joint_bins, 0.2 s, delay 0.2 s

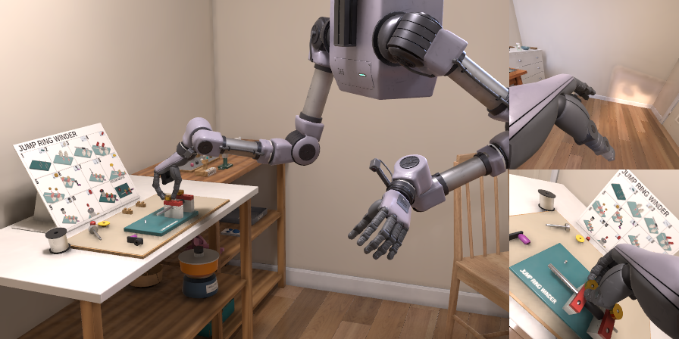R joints 8 7 95 -11 -71 31, 519 -360 94, 0 1 -100, 87 -49 0, 16, tips 16 31 124, 22 61 125, 5 62 126, -12 41 57, -28 40 51. L joints -58 14 126 -68 -41 147, 244 364 165, 72 -6 -69, -24 -95 -18, 96, tips 15 12 123, 26 -105 124, 5 -106 125, -16 -106 122, -40 -102 103. Torso joints 622. Base. Camera 823 1462 619, -30 -92 -24, -95 31 -2

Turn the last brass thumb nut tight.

145 115 101 85 99 203 4 128 128 128 128 128 128 128 128 128 128 128 128 128 128 128 128 128 128 128 128 128 255 128 128 128 128 128 128 128 128 128 128 128 128 128 128 128 128 128 128 128
